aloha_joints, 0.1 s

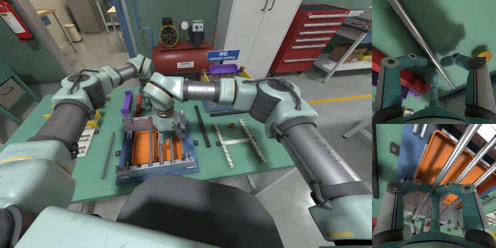R joints 89 -8 -90 90 -130 107 134, 418 150 881, 8 3 -100, -33 94 0, 6, tips 0 -15 131, 6 7 131, -6 7 130. L joints 85 30 -95 47 -117 97 -94, 648 322 814, 0 -1 -100, 16 -99 0, 30, tips 0 23 133, 20 -12 133, -20 -12 132. Torso joints 302. Base. Camera 104 18 1334, 65 13 -75, 19 -98 0
[1.485, 0.519, -1.663, 0.812, -2.048, 1.700, -1.636, 0.21, 0.000, 0.023, 0.133, 0.020, -0.012, 0.133, -0.020, -0.012, 0.132, 1.559, -0.133, -1.579, 1.567, -2.272, 1.872, 2.343, 0.04, 0.000, -0.015, 0.131, 0.006, 0.007, 0.131, -0.006, 0.007, 0.130, 0.302, 0.000, 0.000, 0.000]

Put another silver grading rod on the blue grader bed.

[1.472, 0.515, -1.660, 0.800, -2.047, 1.687, -1.637, 0.21, 0.000, 0.023, 0.133, 0.020, -0.012, 0.133, -0.019, -0.012, 0.132, 1.550, -0.133, -1.586, 1.566, -2.280, 1.864, 2.346, 0.00, 0.000, -0.006, 0.126, -0.002, -0.001, 0.122, 0.001, -0.001, 0.122, 0.302, 0.000, 0.000, -0.001]
